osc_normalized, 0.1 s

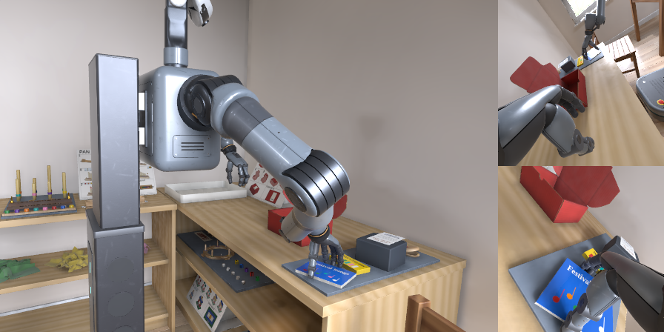R 448 -173 784, 1 0 -100, 94 34 1, 96, tips 17 -12 122, 29 105 124, 6 106 124, -18 105 121. L 462 414 946, -1 1 -100, -34 94 1, 50, tips 17 -14 123, 27 -80 124, 6 -80 125, -13 -40 67. Base. Camera -237 -895 1216, 50 86 -13, 87 -50 3

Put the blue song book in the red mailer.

[-0.024, 0.032, 0.000, -0.001, -0.001, 0.038, -0.80, 0.000, 0.000, 0.000, 0.000, 0.000, 0.000, 0.000, 0.000, 0.000, 0.000, 0.000, 0.000, 0.000, 0.000, 0.000, 0.000, 0.000, 0.000, -0.04, 0.000, 0.000, 0.000, 0.000, 0.000, 0.000, 0.000, 0.000, 0.000, 0.000, 0.000, 0.000, 0.000, 0.000, 0.000]
